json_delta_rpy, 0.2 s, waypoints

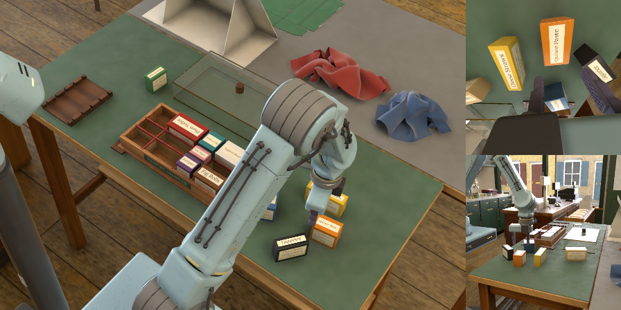R 525 -42 97, 0 0 -100, -97 -25 0, 55. Base. Camera -264 -338 1219, 53 37 -76, 60 -80 3

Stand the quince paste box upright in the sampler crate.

{"arm": {"position": {"x": 2.4, "y": -13.2, "z": 0.0}, "rotation": {"roll": -0.5, "pitch": 0.1, "yaw": -2.6}}, "base": {"forward": 0.0, "left": 0.2, "turn_left": 0.0}}
